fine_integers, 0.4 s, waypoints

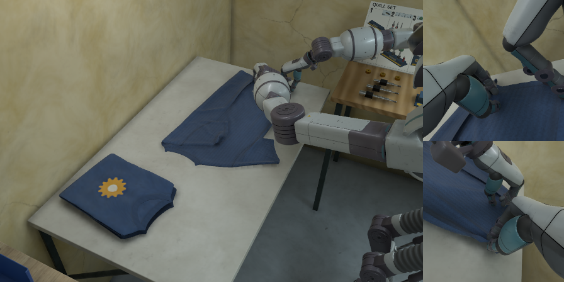R 684 -463 830, 1 0 -100, 100 0 1, 0, tips 21 44 155, 30 63 155, 6 63 155. L 825 -440 827, 22 -31 -93, -54 75 -38, 14, tips 21 -42 153, 30 -75 154, 6 -76 154. Base. Camera 253 1228 1989, 34 -67 -66, -90 -44 -1
68436,-46331,83008,22110,22200,93,0,2098,4371,15498,3000,6251,15475,615,6310,15479,82484,-44026,82725,-9030,28301,-5576,1362,2145,-4160,15293,2975,-7550,15440,594,-7574,15426,0,0,0

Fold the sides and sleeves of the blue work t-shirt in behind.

67393,-46312,83059,22247,22054,100,0,2197,5476,15196,2972,5812,15304,635,6037,15351,82520,-44031,82271,-9042,28299,-5562,2228,2239,-3273,15489,2971,-7518,15464,592,-7531,15380,10,0,1
